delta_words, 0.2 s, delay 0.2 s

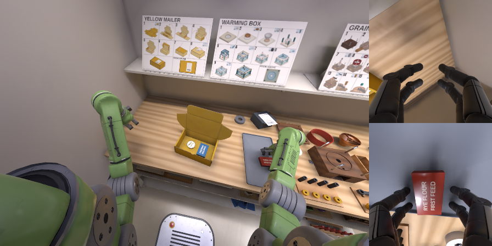R 520 713 326, 12 99 -1, 6 0 100, 80, tips 19 -48 147, 18 48 146, -18 48 147, -18 -48 146. L -299 494 461, -10 87 49, -68 -42 60, 30, tips 18 23 146, 18 -23 146, -18 -24 146, -18 23 147. Base. Head 10 48. Camera 734, 0 75 67, 100 0 0

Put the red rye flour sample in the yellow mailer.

R down 1 near 1 tipaway 0 close 9t500505500i500494500m500495500r500505500 L right 0 tipaway 0t500500501i500500500m500499500r500500500
